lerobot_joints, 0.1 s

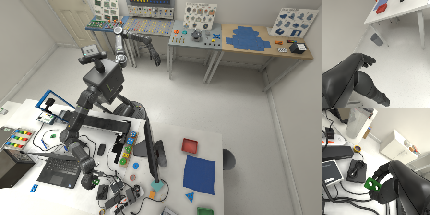R joints 8 74 11 81 36 -87 70, 379 -722 117, 0 -1 -100, 11 -99 1, 26, tips 15 25 124, 23 67 125, 6 66 125, -10 42 56, -22 42 51. L joints 77 130 -72 124 124 -54 -38, 246 472 211, 0 0 -100, -91 42 0, 96, tips 15 12 123, 21 -106 124, 4 -106 125, -13 -107 122, -28 -104 102. Torso joints 219. Base. Camera 823 -433 1163, -24 41 -88, 89 45 -3
{"right_j1.pos": 8.3, "right_j2.pos": 73.6, "right_j3.pos": 11.0, "right_j4.pos": 81.3, "right_j5.pos": 35.8, "right_j6.pos": -87.2, "right_j7.pos": 69.9, "right_grip.pos": 27, "right_thumb_x.pos": 15.1, "right_thumb_y.pos": 25.3, "right_thumb_z.pos": 124.1, "right_index_x.pos": 23.3, "right_index_y.pos": 66.6, "right_index_z.pos": 125.2, "right_middle_x.pos": 6.0, "right_middle_y.pos": 66.2, "right_middle_z.pos": 125.2, "right_ring_x.pos": -10.1, "right_ring_y.pos": 42.2, "right_ring_z.pos": 56.1, "right_little_x.pos": -21.8, "right_little_y.pos": 41.8, "right_little_z.pos": 51.2, "left_j1.pos": 76.9, "left_j2.pos": 130.2, "left_j3.pos": -72.0, "left_j4.pos": 124.0, "left_j5.pos": 123.5, "left_j6.pos": -53.9, "left_j7.pos": -37.6, "left_grip.pos": 100, "left_thumb_x.pos": 15.0, "left_thumb_y.pos": 12.0, "left_thumb_z.pos": 123.1, "left_index_x.pos": 21.1, "left_index_y.pos": -105.7, "left_index_z.pos": 124.2, "left_middle_x.pos": 4.0, "left_middle_y.pos": -106.2, "left_middle_z.pos": 125.3, "left_ring_x.pos": -12.5, "left_ring_y.pos": -106.9, "left_ring_z.pos": 121.5, "left_little_x.pos": -28.1, "left_little_y.pos": -104.4, "left_little_z.pos": 102.2, "t1.pos": 219.2, "forward.pos": 0.0, "left.pos": 0.0, "turn_left.pos": 0.0}

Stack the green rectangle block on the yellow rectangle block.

{"right_j1.pos": 11.4, "right_j2.pos": 73.9, "right_j3.pos": 8.8, "right_j4.pos": 84.1, "right_j5.pos": 36.9, "right_j6.pos": -89.7, "right_j7.pos": 69.9, "right_grip.pos": 12, "right_thumb_x.pos": 16.1, "right_thumb_y.pos": 41.0, "right_thumb_z.pos": 120.2, "right_index_x.pos": 22.5, "right_index_y.pos": 59.0, "right_index_z.pos": 123.4, "right_middle_x.pos": 5.7, "right_middle_y.pos": 57.8, "right_middle_z.pos": 122.3, "right_ring_x.pos": -10.5, "right_ring_y.pos": 41.7, "right_ring_z.pos": 56.6, "right_little_x.pos": -21.1, "right_little_y.pos": 41.0, "right_little_z.pos": 52.0, "left_j1.pos": 77.0, "left_j2.pos": 130.3, "left_j3.pos": -72.1, "left_j4.pos": 124.1, "left_j5.pos": 123.6, "left_j6.pos": -53.9, "left_j7.pos": -37.7, "left_grip.pos": 100, "left_thumb_x.pos": 15.0, "left_thumb_y.pos": 12.0, "left_thumb_z.pos": 123.1, "left_index_x.pos": 21.1, "left_index_y.pos": -105.7, "left_index_z.pos": 124.2, "left_middle_x.pos": 4.0, "left_middle_y.pos": -106.2, "left_middle_z.pos": 125.3, "left_ring_x.pos": -12.5, "left_ring_y.pos": -106.9, "left_ring_z.pos": 121.5, "left_little_x.pos": -28.1, "left_little_y.pos": -104.4, "left_little_z.pos": 102.2, "t1.pos": 219.2, "forward.pos": 0.0, "left.pos": 0.2, "turn_left.pos": 0.0}
